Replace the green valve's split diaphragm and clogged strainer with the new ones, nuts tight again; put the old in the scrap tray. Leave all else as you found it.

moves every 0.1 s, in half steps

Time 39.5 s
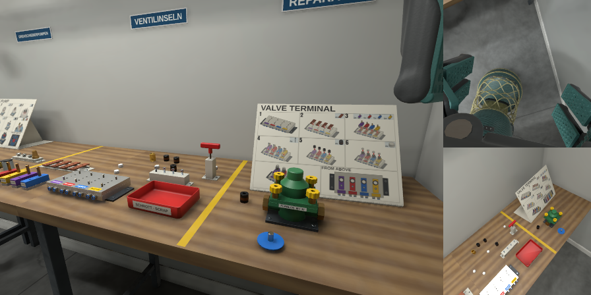C515 R532502263501600500555499416112e512446144

hold
B501500503
B504500511
B507500523
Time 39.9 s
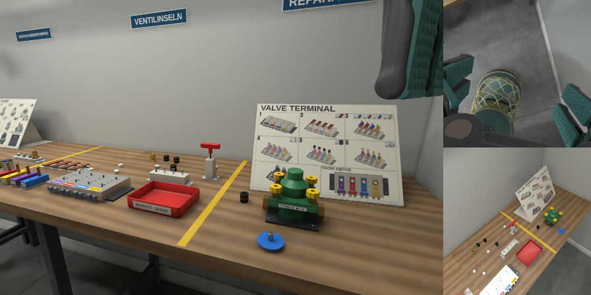C515 R531502267501600500557500418112e513446146

R501502506 B511500534
B514501544
R498500503 B517501553
B520501560
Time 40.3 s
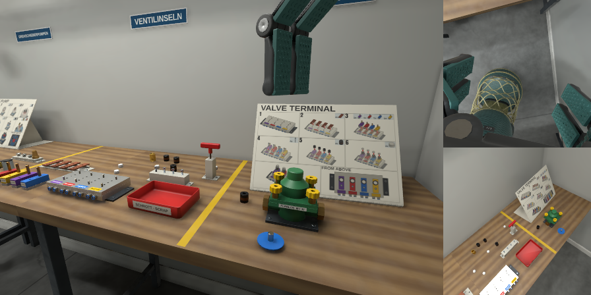C515 R522502290501600500568500427112e521446166

B523501566
B524502573
R499500504 B525502576
B526502577
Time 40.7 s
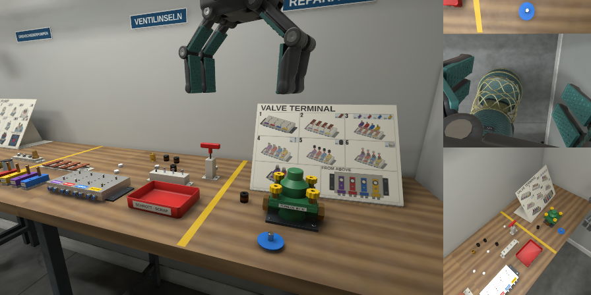C515 R502502324501600500583499444112e529446201

B526502576
B525502576
B524502572
B523502567
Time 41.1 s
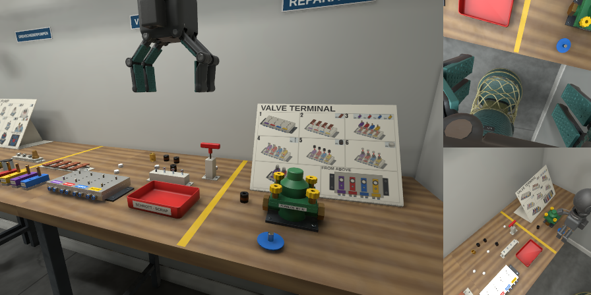C515 R475502352501600500593499464112e529446239

B521501561
R501500498 B518501553
B515501545
B511501536
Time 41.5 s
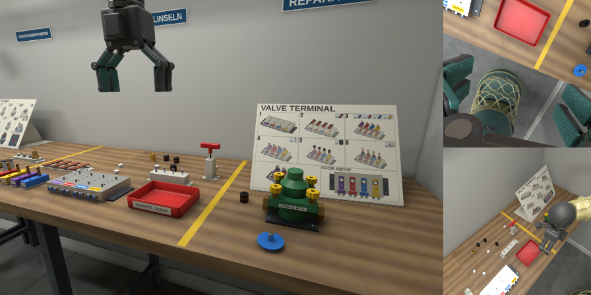C515 R454502367501600500598499479112e523446266

R501500498 B508501524
B504500513
R504498498
R502498497
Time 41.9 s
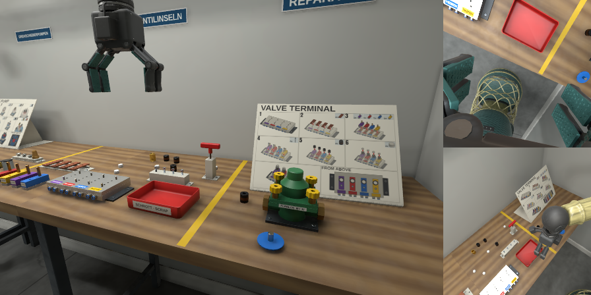C515 R449502370501600500598499482112e521446273

hold
hold
B500500499
B500500490
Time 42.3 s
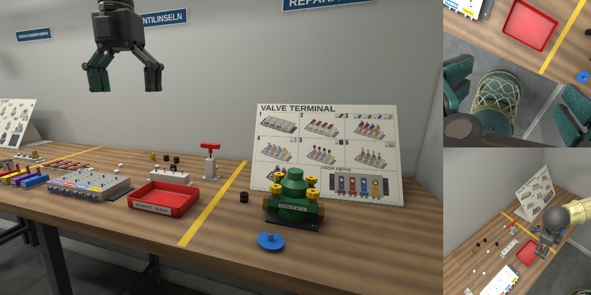C515 R450502370501600500598499482112e521446273

B500500475
R504498498 B500500458
B500500445
B500500438
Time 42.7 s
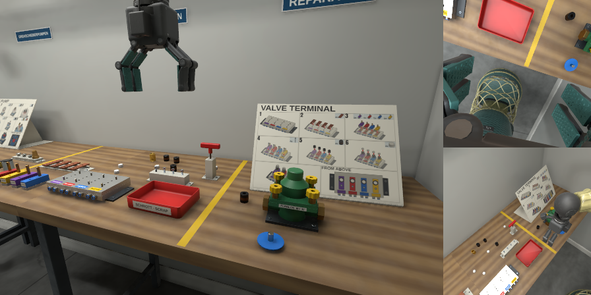C515 R472502363501600500595499468112e528446260

R501500498 B500500436
B500500440
B500500448
R497500500 B500500463
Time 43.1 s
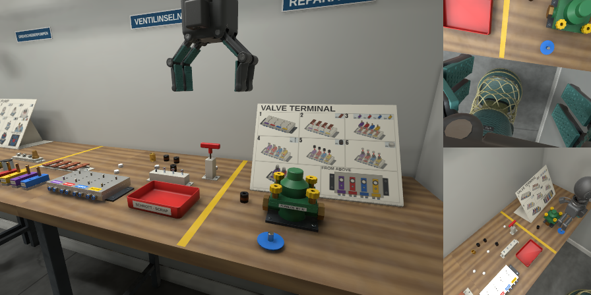C515 R497502350500600500588500453112e535446238

R495500504 B500500480
R495500504
R495500504
hold
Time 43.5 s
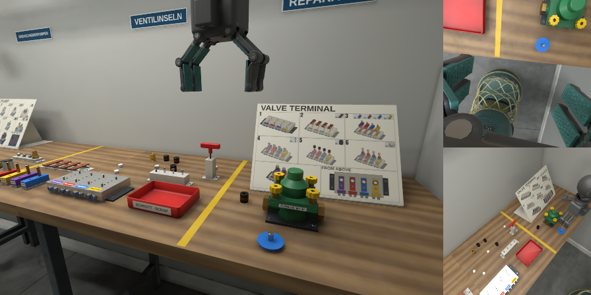C515 R499502349501600500587499451112e536446234

hold
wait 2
R500504503
R505516506499502502500e492496504
R512530511496506502500e484492508
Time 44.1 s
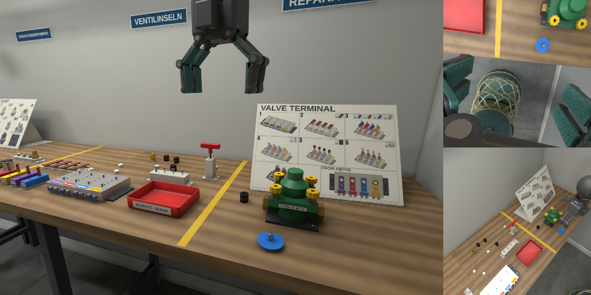C515 R500503350500600500587500450112e535446234

R518542513496510502500e476490512
R525554516495512504500e469488514
R535562516495514504500e464488518
R547564518496518502500e461486518
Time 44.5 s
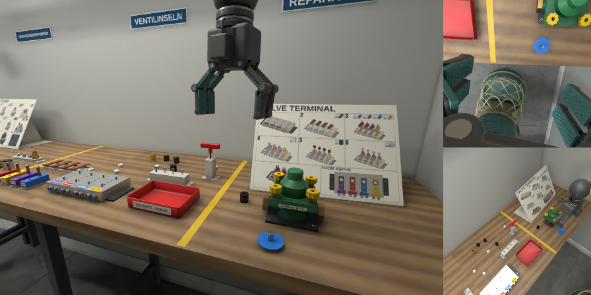C515 R505515353497600496582500443112e529444238

R556562515497520500500e457484518
R563558512500522500500e455484516
R570552507501524498500e454484515
R573544502502524497500e455486514
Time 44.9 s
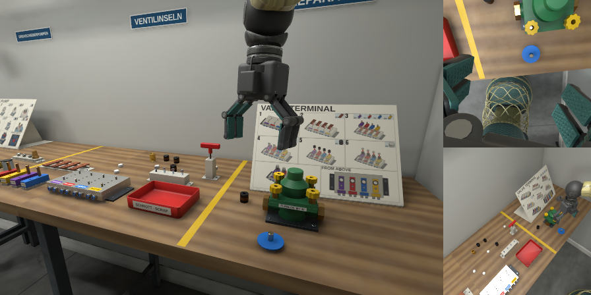C515 R519528356496600495571500430112e520441242

R570534500504522495500e457486510
R564524498505518494500e463488510
R555516496505516494500e467490508
R541510496504512495500e474494505
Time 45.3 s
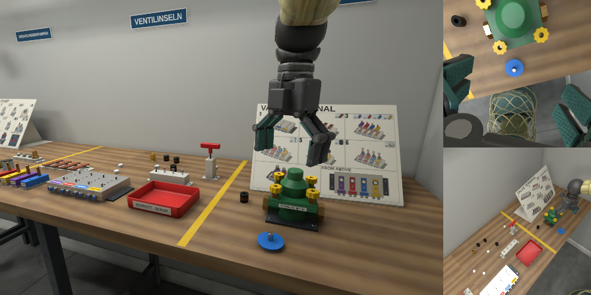C515 R534534356498600499560500420112e512438244

R525504496502506497500e483496502
R511500498
hold
hold
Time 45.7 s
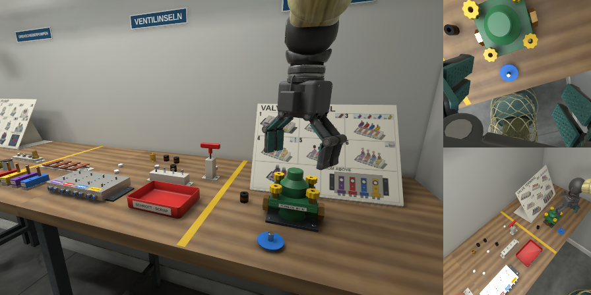C515 R537534355500600500558500419112e510438245

R490512510501506498483
R480524520501510498460
R474532528498510499460
R473534530498512499460
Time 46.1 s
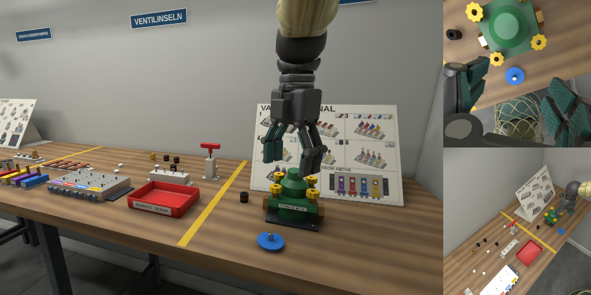C515 R534538359500600500554500416071e507439249

R472538531500514500475
R470536530502514501479
R478540523500510500500
R485544516500506500500
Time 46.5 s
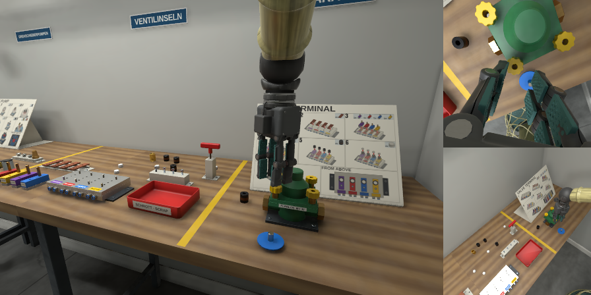C515 R528547365500600500545499411036e503442258

R492536507
R497528500
R498514499
hold
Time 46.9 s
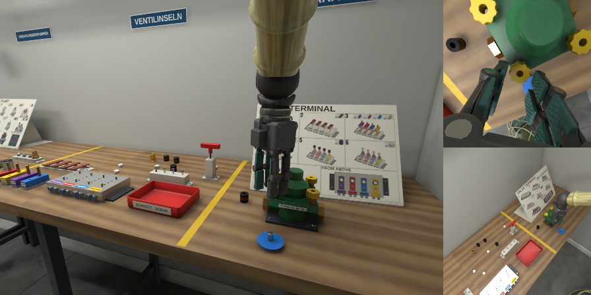C515 R527553366500600500544500410036e503444261

hold
hold
hold
R500500500500502500483
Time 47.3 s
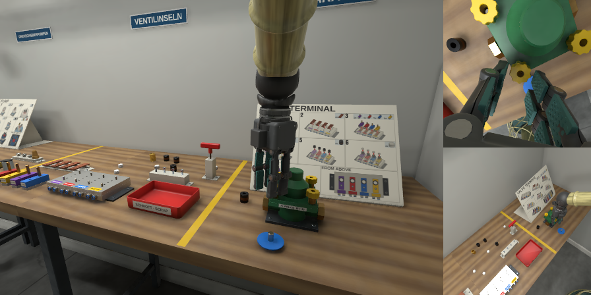C515 R527553366500600500544500410036e503443261

hold
hold
hold
R502500497500494500500
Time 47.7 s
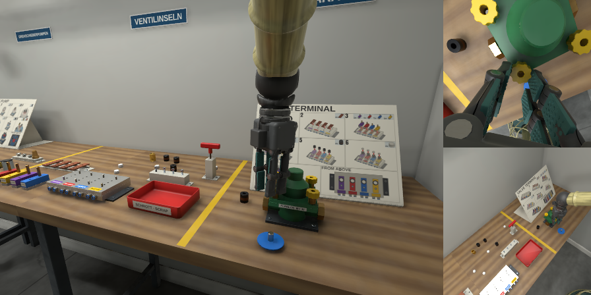C515 R527553367500600500544500410026e502443261

R505500494500464500500
R507500490502430501490e566508475
R510500490502414501500e580512470
R509500492502422501510e571514476
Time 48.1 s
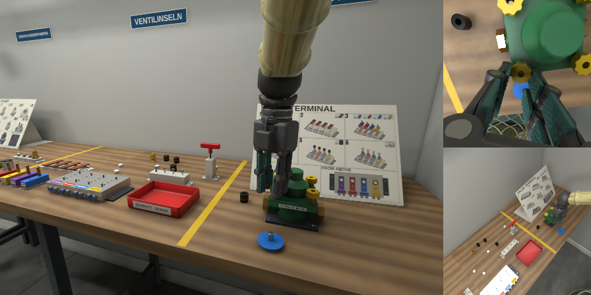C515 R528553365500600500578500437026e513445257

R501500498502486501508e518504493
R494500505500552500500
R487498510500582500496
R488498509500580500500
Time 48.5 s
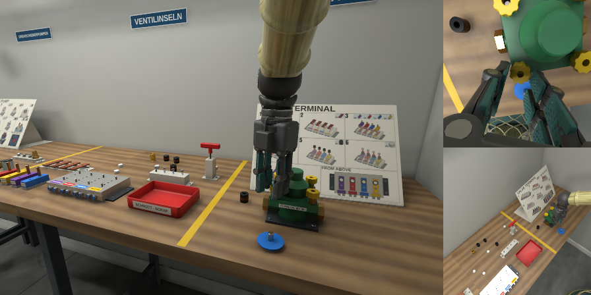C515 R527553366500600500563500422030e508444259

R491498496500550500500
R487498488500518500500e483490492
R485498494
R492498507
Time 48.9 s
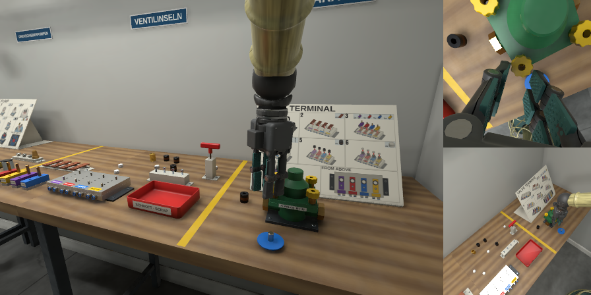C515 R525553365500600501543501410030e502442259

R517500520
R541502526
R539502514
R516502492
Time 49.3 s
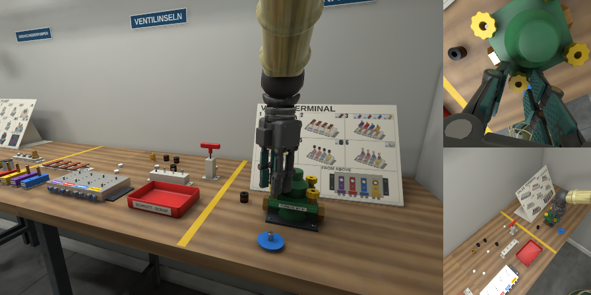C515 R531553369500600500544500410030e505445262

R481498476
R458496473
R462496487
R486496505
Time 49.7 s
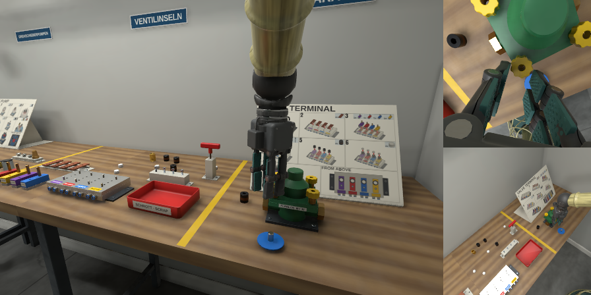C515 R525553365500600501544501410030e502442260

R520498520
R542502524
R536502512
R515500494
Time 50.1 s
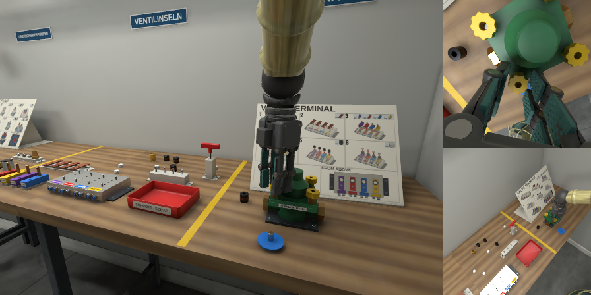C515 R531553368500600500544500410030e505445262

R480498477
R458496473e481482478
R464496485
R486498505
